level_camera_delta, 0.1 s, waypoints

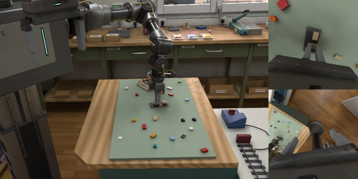R -179 183 556, 0 100 0, -70 0 -72, 110. L 97 643 1103, 0 100 -1, 11 -1 -99, 15. Base. Camera 1545, -2 46 89, 100 3 0

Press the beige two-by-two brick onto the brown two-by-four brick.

R501500500 L501501502500499500492 B500500500
